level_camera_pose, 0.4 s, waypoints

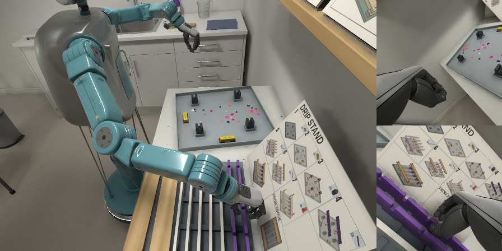R 112 611 326, 0 100 0, 100 0 -8, 19, tips 15 30 125, 21 64 126, 4 64 125. L -16 463 1164, 0 100 0, -99 0 14, 0, tips 14 -42 123, 21 -50 125, 4 -49 124. Base. Camera 675, -5 65 76, 100 8 0
R528653332500600500600500492019t500500500i500500500m500500500 L496616541500600500401500514000t500500500i500500500m500500500 B500500500

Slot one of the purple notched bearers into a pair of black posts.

R528656331501600499600499492018m500499501 Lt502489496i499508497m500503499
